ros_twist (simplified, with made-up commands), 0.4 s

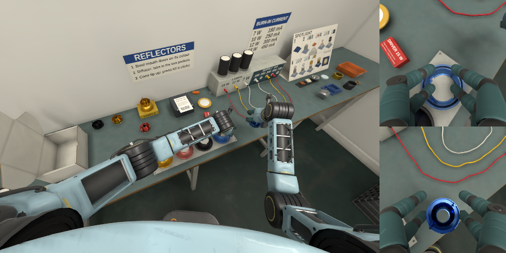R 586 -301 905, 54 -9 -84, -15 -99 0, 49, tips 19 -32 131, 19 33 131, -19 34 131, -19 -33 131. L 543 -144 866, 48 -23 -84, -43 -90 0, 23, tips 19 20 131, 19 -20 131, -19 -20 131, -19 21 131. Base. Camera 124 4 1456, 58 4 -82, 7 -100 0

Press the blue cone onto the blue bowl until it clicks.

right_twist: {linear: {x: 0.000, y: 0.000, z: 0.000}, angular: {x: 0.00, y: 0.00, z: 0.00}}
right_gripper: {position: 0.049}
right_thumb: {thumb_x: 0.000, thumb_y: 0.000, thumb_z: 0.000}
right_index: {index_x: 0.000, index_y: 0.000, index_z: 0.000}
right_middle: {middle_x: 0.000, middle_y: -0.004, middle_z: -0.002}
right_ring: {ring_x: 0.000, ring_y: 0.000, ring_z: -0.002}
left_twist: {linear: {x: 0.000, y: 0.001, z: 0.000}, angular: {x: 0.00, y: 0.00, z: 0.00}}
left_gripper: {position: 0.024}
left_thumb: {thumb_x: 0.000, thumb_y: 0.000, thumb_z: 0.000}
left_index: {index_x: 0.000, index_y: 0.000, index_z: 0.000}
left_middle: {middle_x: 0.000, middle_y: -0.002, middle_z: -0.002}
left_ring: {ring_x: 0.000, ring_y: 0.000, ring_z: 0.000}
cmd_vel: {linear: {x: 0.000, y: 0.000}, angular: {z: 0.000}}
